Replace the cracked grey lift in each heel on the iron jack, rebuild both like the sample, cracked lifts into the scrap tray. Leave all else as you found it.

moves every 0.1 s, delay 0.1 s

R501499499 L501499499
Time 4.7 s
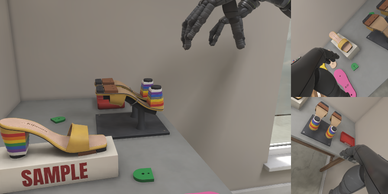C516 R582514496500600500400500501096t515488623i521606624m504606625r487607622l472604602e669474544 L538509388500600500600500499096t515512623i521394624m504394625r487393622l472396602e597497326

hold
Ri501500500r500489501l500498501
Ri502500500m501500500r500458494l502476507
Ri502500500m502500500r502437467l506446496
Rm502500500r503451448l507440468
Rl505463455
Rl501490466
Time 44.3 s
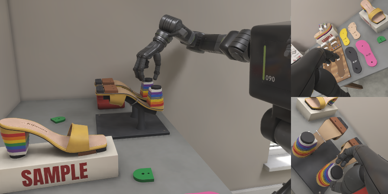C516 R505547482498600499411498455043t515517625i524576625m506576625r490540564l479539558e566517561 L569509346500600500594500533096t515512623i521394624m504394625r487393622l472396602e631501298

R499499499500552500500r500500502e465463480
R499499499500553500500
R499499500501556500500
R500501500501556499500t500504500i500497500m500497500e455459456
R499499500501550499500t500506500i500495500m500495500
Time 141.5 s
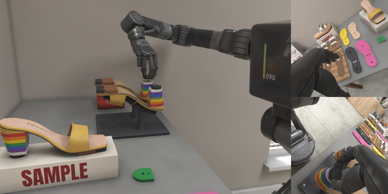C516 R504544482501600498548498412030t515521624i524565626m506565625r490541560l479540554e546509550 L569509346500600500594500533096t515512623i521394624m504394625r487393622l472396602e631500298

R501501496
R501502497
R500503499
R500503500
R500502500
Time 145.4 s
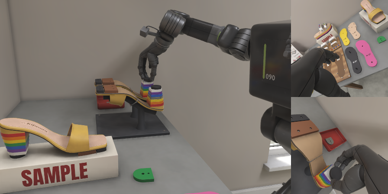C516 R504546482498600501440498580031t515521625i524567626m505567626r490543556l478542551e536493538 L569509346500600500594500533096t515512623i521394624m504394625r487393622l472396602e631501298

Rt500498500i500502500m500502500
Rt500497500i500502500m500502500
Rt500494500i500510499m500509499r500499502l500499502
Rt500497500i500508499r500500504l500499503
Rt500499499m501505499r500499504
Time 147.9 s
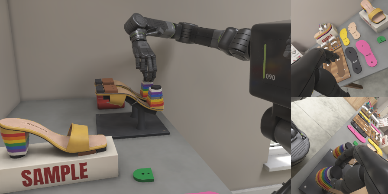C516 R504546482501600498540498409031t515523625i524570626m506569625r490540566l479539560e550506553 L569509346500600500594500533096t515512623i521394624m504394625r487393622l472396602e631501298

R502500501500529500500t500504499i500499500m500500499r500500499
R501500501500547501500t501509498i499497499m500499499r500500497l500500498
R501499501500554501500t501513497i499496498m500496498l501500497
R501498500500554500500t502511498r500500497
R500498499500552500500t502509498i499494498m500494498r500500497l501501497
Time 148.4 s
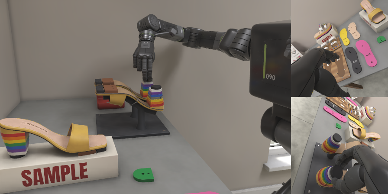C516 R504547482500600499469499405029t514526624i524569625m507569625r490540563l479539557e563514560 L569509346500600500594500533096t515512623i521394624m504394625r487393622l472396602e631501298

R500499499500551500500t502510498e515512506
R500499499499550501500i499494499m499494498r500500497l500500498
R500498499499550500500r499500497l500500498
R500498499500551500500l500500498
R499499499500552500500r500501497l500501498e471475487 Le500500501
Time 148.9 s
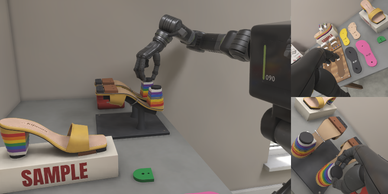C516 R504547482499600499410498456028t515525624i524569625m506568625r490540559l479540554e566516561 L569509346500600500594500533096t515512623i521394624m504394625r487393622l472396602e630501298

R499499499500554500500e462466478
R499498499500556500500 Le504498500
R499499499501558500500t502511498r499501499l500501499e450459460
R499498499501555500500t501507499i500497499m500497499r500501499
R499498500501547500500t500501500i500499500m500499500r500499500l500499500e467469461
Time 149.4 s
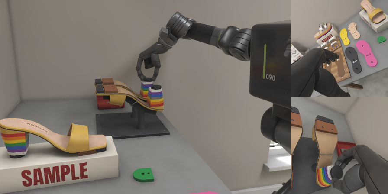C516 R504546482498600501418498557029t514525624i524568625m506568625r490542557l478542552e542497544 L569509346500600500594500533096t515512623i521394624m504394625r487393622l472396602e631501298

R500499500500529500500t501500500i500501500m500501500r500499501l500499501e484476476
R500499500500501499500t501499500i500502500m500502500
R501499501500474499500t501499500i500503500m500502500
R501499501500455499500t501498500i500503500m500502500
R501500502500446500500t501495500i500505500m500505500r500500502l501500502
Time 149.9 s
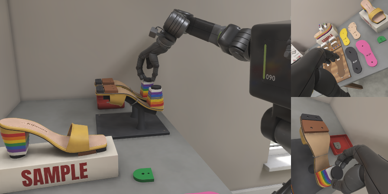C516 R504546482499600501413498549034t514522624i524571625m506571625r490541558l478541553e544496546 L569509346500600500594500533096t515512623i521394624m504394625r487393622l472396602e631501298

R501500502500444500500r500500504l501499504
R500499501500446500500i500503500
R500499500500448500500r500500502l500500503
R500500500499449500500r500500502l500500502
R499500500499450500500r500500502
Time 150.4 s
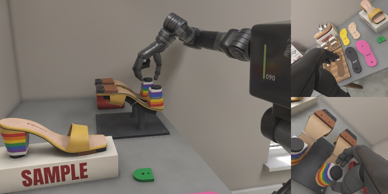C516 R504546482499600500410499457043t515518624i524575625m506576625r490541562l478540557e564515560 L569509346500600500594500533096t515512623i521394624m504394625r487393622l472396602e631501298

R499499500499450500500r500500502l500500502
R499499499499450500500r500500502
R499500500499450500500r500500502l500500501
R499500500499449500500l501499501
R500499500500446500500r500500501e472478485
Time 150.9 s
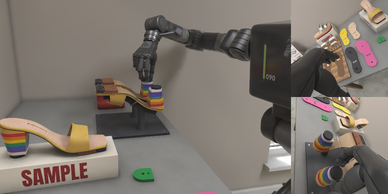C516 R504547482500600498477498403043t515518624i524575625m506576625r490540565l478540559e561513559 L569509346500600500594500533096t515512623i521394624m504394625r487393622l472396602e631501298

R500499499500445500500t500504500i500497500m500497500
R500498498500451501500t500505500i500496500m500495500e467475478
R500500498499463500500t500505500i500496500
R500498499499480500500t500505500i500496500m501495500
R501500500500493500500t500504500i500496500m501495500
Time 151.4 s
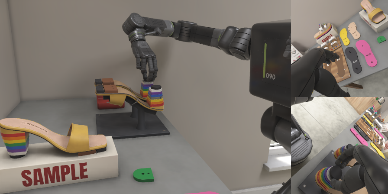C516 R504546482501600498547497412033t515523625i524571625m506570625r490540566l479539560e548504550 L569509346500600500594500533096t515512623i521394624m504394625r487393622l472396602e631500298

Rt500499500i500496500m500495500
Ri500496500m500499500
R500499500500503500500t500505499i499500500m500499499
R500500501500515500500t501511498i499499500m500497499r500500498l500500498
R500500501500530500500t501514497i499496499m500494498r500500497l500500497
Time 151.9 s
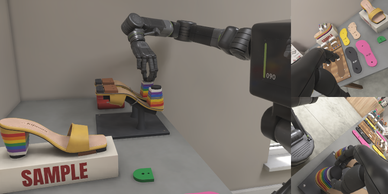C516 R504546482501600498541498409030t515524624i523569626m507568625r490540565l479539559e549504552 L569509346500600500594500533096t515512623i521394624m504394625r487393622l472396602e631500298

R501499501500544500500i500494498l501500497
R501499500500553500500t501511498i499493498m499493498r500500497l501501497
R501499500500554500500r500500497
R501499499500552500500i499494499r500500497l500500498e526521511
R501499499500550500500r500500497l500500498
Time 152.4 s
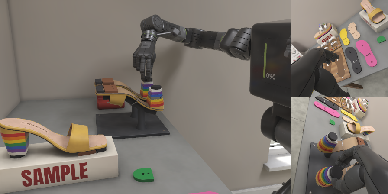C516 R504546482500600498465498406028t514525624i523568625m506568625r490540561l479540555e562513560 L569509346500600500594500533096t515512623i521394624m504394625r487393622l472396602e631500298

R500499499500550500500
R500499499500550500500t503511498r500501497l500501498
R501499499500551500500
R500499499500552500500e476480489
R500499499500552500500r499501499l500501499
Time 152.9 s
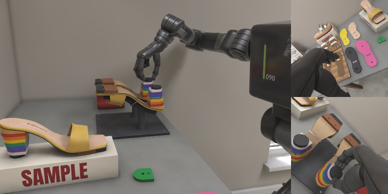C516 R504546482498600499403498477028t514525624i524568625m506567625r491541557l479541552e562513559 L569509346500600500594500533096t515512623i521394624m504394625r487393622l472396602e631501298

R500499499501553500500e458460473
R500500499501555499500
R500498500501557499500t502509498i499496499m500495498r500501499e455454456
R500499499501551500500t501504499i500498499m500498499r500501500
R500499499501540500500t500499500i500501500m500501500r500499500
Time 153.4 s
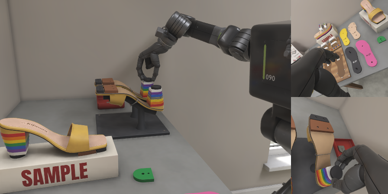C516 R504546482498600500419498559029t514524625i524568625m506567625r490542556l478542552e544497546 L569509346500600500594500533096t515512623i521394624m504394625r487393622l472396602e631501298

R500499500501512499500m500501500r500499500
R500499500501483499500t501498500i500502500m500501500
R501499501500461499500t501498500i500503500m500502500
R501500501500449499500t500495500i500505500m500505500r500500501l500499501e539529541
R501500502500444500500t500495500i500505500m500507500r500499502l501498503
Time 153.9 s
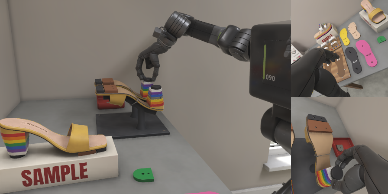C516 R504546482499600501412499547035t514521625i524571625m506571626r490541556l478541552e543496545 L569509346500600500594500533096t515512623i521394624m504394625r487393622l472396602e631501298

R501499501500445501500m500504500r500499506l501498503
R500499500500447501500t501499500m501502500r500499504l500499505
R500500500500448500500r500500503
R500500500500450500500r500500502l500500503
R499500500499450500500r500500502
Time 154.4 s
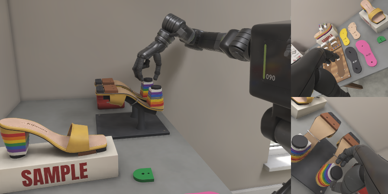C516 R504547482498600500415498448043t515518625i524575625m507576626r490540562l478539558e565516561 L569509346500600500594500533096t515512623i521394624m504394625r487393622l472396602e631501298

R499499500499451500500r500500502l501500502
R499499500499451500500r500500502
R500499500500449500500t500502500i500499500m500498500r500500502
R499500500500447500500t500506500i500495500m500494500
R499500499500443500500r500500501e466472481 Le500500501
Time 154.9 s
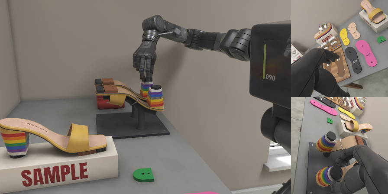C516 R504547482500600498488498401039t515520625i524574625m507574626r490540565l479539560e560512558 L569509346500600500594500533096t515512623i521394624m504394625r487393622l472396602e631501298

R500499499500448500500t500505500i500495500m500494500
R500497499500458500500t500505500i500495500m500494500
R501500499500483500500i500498500m500494500
R501500500500512500500t500503499m500498499
R501500501500536500500t500508498i499498499m500498498r500500498l500500498
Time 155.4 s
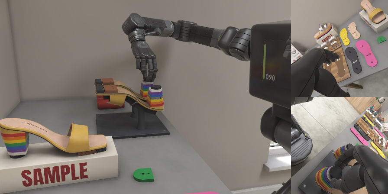C516 R504547482501600498535498406030t515523625i524569625m507568626r490540566l479539560e551505553 L569509346500600500594500533096t515512623i521394624m504394625r487393622l472396602e631501298

R501500501500550500500t501512497i499496499m500496498r500500497
R501499500500555501500r500500497l501500497
R501499500500554501500t502511498i499494499m499493498r500500497
R501499499500551500500r500500497l501501497
R500499499500550500500r500500497
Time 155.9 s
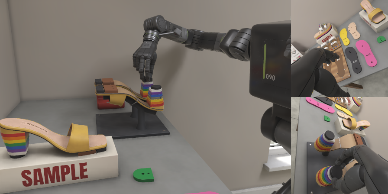C516 R504547482499600499455498411029t515525624i524569625m506568626r490540562l479539556e563514560 L569509346500600500594500533096t515512623i521394624m504394625r487393622l472396602e631501298

R500499499500550500500r500500497l500500498
R500499499500550500500r500501497l500500498
R500499499500551500500
R500499499500551501500l500501498e470473485 Le500500501
R500499499500553500500r499501499
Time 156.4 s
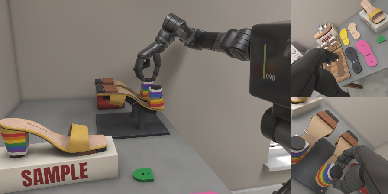C516 R504547482498600500402498478029t515525624i523569625m506568625r491541558l479540553e563513560 L569509346500600500594500533096t515512623i521394624m504394625r487393622l472396602e631501298

R500499499500555500500e455455466
R499500499501557500500
R499498499501554500500t501506499i500497499m500497499
R499498499501545499500t500501500i500501500m500501500
R500499500501531499500t501499500m500501500r501500500e480483474
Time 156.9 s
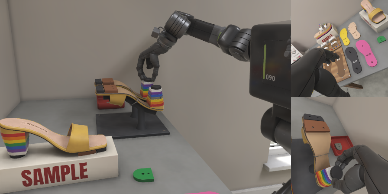C516 R504547482498600501425498566029t513524624i524568625m506569626r490541557l479541552e542495544 L569509346500600500594500533096t515512623i521394624m504394625r487393622l472396602e630501298

R500499500501515499500t502499500i500502500m500501500
Rt501498500i500503500m500502500
Rt500498500i500503500m500502500
Rt500495500i500505500m500506500r499499502l500499502
Rr499499506l500498505
